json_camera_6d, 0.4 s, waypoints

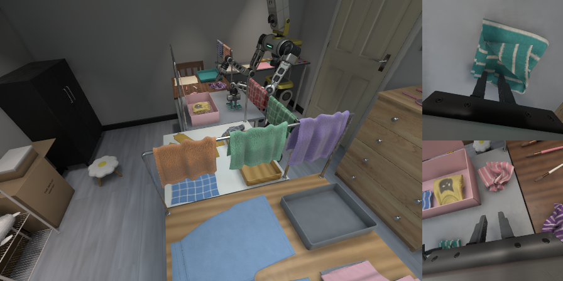R 53 -580 1679, -51 73 45, -20 -61 77, 26. L 199 -301 1575, 6 78 63, 98 -17 12, 24. Base. Camera 1583, -6 -77 -64
{"right": {"position": [0.053, -0.580, 1.679], "rotation": [-0.838, -0.300, -0.455, -0.198, -0.610, 0.767], "gripper": 0.026}, "left": {"position": [0.199, -0.301, 1.575], "rotation": [-0.203, -0.607, 0.769, 0.977, -0.175, 0.121], "gripper": 0.024}, "base": [0.000, 0.000, 0.000]}

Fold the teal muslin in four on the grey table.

{"right": {"position": [0.053, -0.582, 1.680], "rotation": [-0.839, -0.299, -0.456, -0.200, -0.609, 0.767], "gripper": 0.026}, "left": {"position": [0.198, -0.299, 1.576], "rotation": [-0.204, -0.607, 0.768, 0.977, -0.174, 0.122], "gripper": 0.024}, "base": [0.000, 0.000, 0.000]}
